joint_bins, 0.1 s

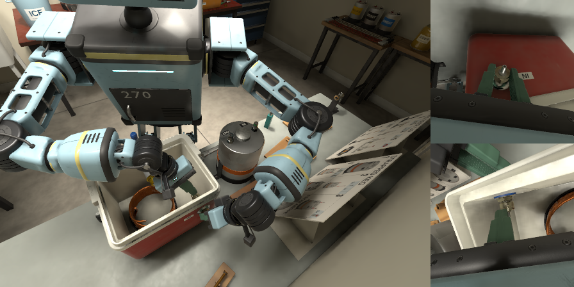R joints 101 9 -95 103 73 -56 72, 389 137 936, 5 51 -86, 43 -79 -44, 0. L joints 93 48 -88 92 114 -74 -118, 453 184 899, -29 -50 -81, 48 -81 33, 25. Torso joints 458. Base. Camera 709 156 1542, -64 8 -76, 6 100 6

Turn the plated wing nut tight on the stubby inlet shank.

121 135 128 127 129 136 119 0 128 128 128 128 128 128 128 0 128 128 128 128
